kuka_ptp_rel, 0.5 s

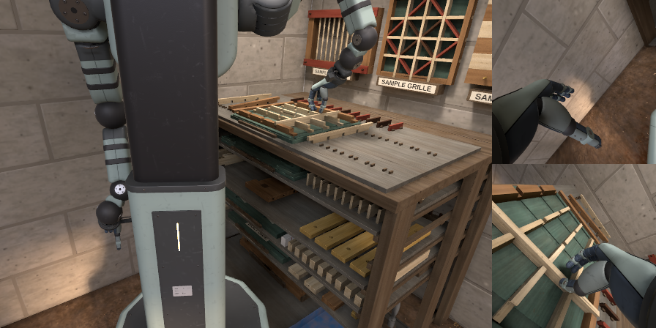R joints 136 41 -60 118 -59 -8 -88, 296 -440 904, 0 1 -100, 87 50 0, 20, tips 13 23 105, 20 55 105, 6 56 105, -8 34 55. L joints 24 1 9 54 34 66 43, 155 257 491, 7 3 -100, -90 -42 -8, 81, tips 13 10 103, 18 -89 104, 3 -89 105, -11 -90 102. Torso joints 768. Base. Camera -739 -89 1150, 91 -9 -40, -9 -100 3

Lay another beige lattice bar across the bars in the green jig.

R: PTP_REL {A1 -3.07, A2 3.24, A3 3.69, A4 -2.22, A5 1.45, A6 1.68, A7 -1.00}
R: GRIP(12.4)
R: SET_thumb({thumb_x -0.6, thumb_y 4.8, thumb_z 0.1})
R: SET_index({index_x 0.0, index_y -3.9, index_z 0.0})
R: SET_middle({middle_x 0.0, middle_y -3.9, middle_z 0.0})
